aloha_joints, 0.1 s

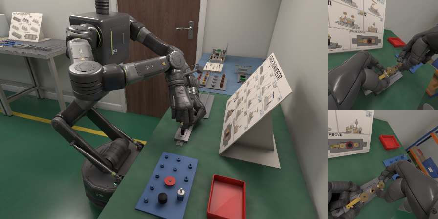R joints 79 53 -78 107 45 -103 105, 509 -326 67, 0 0 -100, 54 -84 0, 23, tips 14 28 125, 24 66 126, 6 66 125, -10 40 66, -22 39 59. L joints 67 -1 -83 61 91 -17 42, 513 -266 34, -32 -82 -47, -93 36 0, 6, tips 15 -32 124, 16 -60 125, 7 -44 65, -10 -42 57, -21 -41 52. Torso joints 253. Base. Camera 628 -962 491, -25 83 -50, 95 30 1
[1.168, -0.021, -1.456, 1.060, 1.587, -0.289, 0.726, 0.06, 0.015, -0.032, 0.124, 0.016, -0.060, 0.125, 0.007, -0.044, 0.065, -0.010, -0.042, 0.057, -0.021, -0.041, 0.052, 1.377, 0.925, -1.369, 1.861, 0.788, -1.794, 1.832, 0.24, 0.014, 0.028, 0.125, 0.024, 0.066, 0.126, 0.006, 0.066, 0.125, -0.010, 0.040, 0.066, -0.022, 0.039, 0.059, 0.253, 0.000, 0.000, 0.000]

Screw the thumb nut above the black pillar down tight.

[1.168, -0.021, -1.454, 1.059, 1.591, -0.292, 0.721, 0.00, 0.015, -0.039, 0.122, 0.016, -0.055, 0.123, 0.007, -0.044, 0.065, -0.010, -0.043, 0.057, -0.021, -0.041, 0.052, 1.370, 1.049, -1.365, 1.946, 0.787, -1.543, 1.516, 0.24, 0.015, 0.028, 0.125, 0.024, 0.065, 0.126, 0.006, 0.065, 0.125, -0.010, 0.041, 0.066, -0.021, 0.039, 0.058, 0.253, 0.000, 0.000, 0.000]
